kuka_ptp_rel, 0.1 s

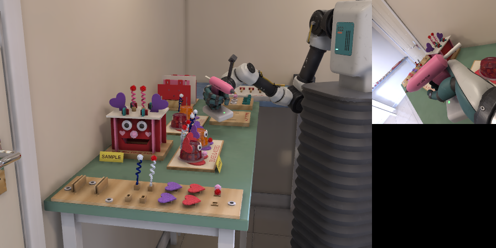R joints 3 18 122 60 -55 45, 484 -117 138, 14 94 -31, 99 -14 0, 0, tips 12 21 125, 19 33 101, 6 34 103, -9 23 74, -18 36 98. Torso joints 360. Base. Camera 1025 1143 434, -31 -91 -27, -95 32 0

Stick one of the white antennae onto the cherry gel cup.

PTP_REL {A1 -4.12, A2 -0.50, A3 0.26, A4 5.01, A5 3.95, A6 -5.58}
